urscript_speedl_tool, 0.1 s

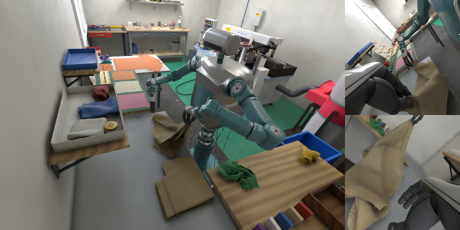R -107 775 1102, 0 98 -21, 10 -21 -97, 42, tips 15 18 124, 21 76 126, 4 76 125. L 130 581 733, -12 98 15, 61 19 -77, 0, tips 15 -34 125, 22 -49 125, 4 -48 126. Base. Camera 860, 4 59 80, 100 -7 0

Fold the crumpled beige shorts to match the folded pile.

speedl(in_tool([-0.004, 0.014, -0.069, 0.00, -0.02, 0.09]), a=5) # right
rq_move(142) # right
set_thumb([0.000, 0.000, 0.000]) # right
set_index([0.000, 0.000, 0.000]) # right
set_middle([0.000, 0.000, 0.000]) # right
speedl(in_tool([-0.002, -0.013, -0.069, 0.00, 0.00, 0.00]), a=5) # left
rq_move(255) # left
set_thumb([0.000, 0.000, 0.000]) # left
set_index([0.000, 0.000, 0.000]) # left
set_middle([0.000, 0.000, 0.000]) # left
set_base([0.000, 0.000, 0.00])
